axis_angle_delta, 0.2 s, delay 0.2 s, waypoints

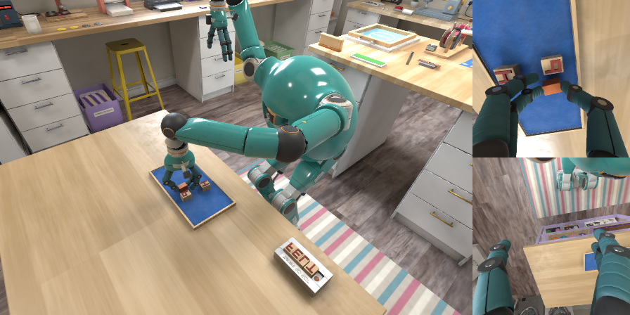R 292 -230 303, 0 0 -100, 0 100 0, 126, tips 0 -75 146, 12 74 147, -12 74 147. L 624 123 36, 0 -1 -100, 99 -15 0, 28, tips 0 23 145, 12 -27 147, -12 -19 147. Base. Camera 807 711 686, -41 -63 -66, -85 53 3

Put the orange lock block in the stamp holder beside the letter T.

right position: 0.0 0.0 0.0
left position: -0.6 2.8 4.0; rotation: 0.01 -0.99 -0.16 0.3; gripper: 1.4; thumb: 0.0 -0.6 -0.2; index: 0.0 0.0 0.0; middle: 0.0 0.9 -0.3
base: 0.0 0.0 0.0
